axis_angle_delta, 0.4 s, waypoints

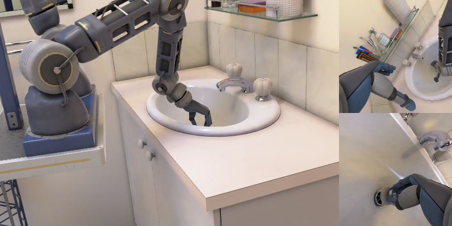R 616 180 764, 0 0 -100, 99 -10 0, 7, tips 14 28 104, 18 50 105, 3 46 104, -10 43 103. L 487 316 1209, 0 0 -100, -100 0 0, 81, tips 13 10 103, 18 -89 104, 3 -89 105, -11 -90 102. Camera 358 -1109 1316, 11 93 -35, 98 -15 -9

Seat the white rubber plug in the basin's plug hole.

right position: 0.0 -0.1 -2.8; gripper: 0.0; thumb: 0.2 1.1 -0.3; index: -0.1 -0.9 -0.3; middle: 0.0 -0.1 -0.1; ring: 0.0 0.0 0.0
left position: 0.0 0.0 0.0
